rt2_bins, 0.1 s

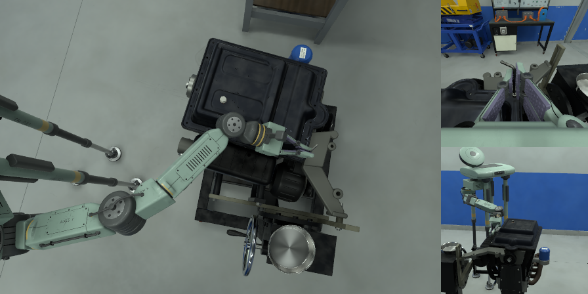R 507 833 1023, 72 62 -32, 65 -76 -1, 4. Camera 476 552 1885, -14 9 -99, 56 83 0

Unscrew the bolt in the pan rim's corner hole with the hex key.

0 128 128 128 128 128 128 255
